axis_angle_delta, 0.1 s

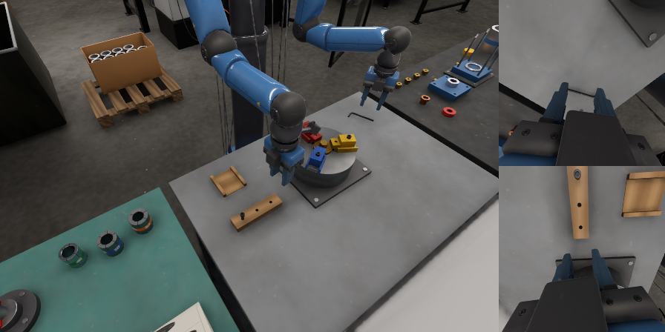R 569 -21 130, 0 0 -100, -85 -53 0, 34. L 299 375 118, 0 0 -100, -59 -81 0, 46. Base. Camera 1010 -177 715, -64 10 -76, 17 99 -1

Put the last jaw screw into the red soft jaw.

right position: 1.6 -3.4 -1.3; rotation: 0.00 0.00 1.00 19.0
left position: 0.0 0.0 0.0
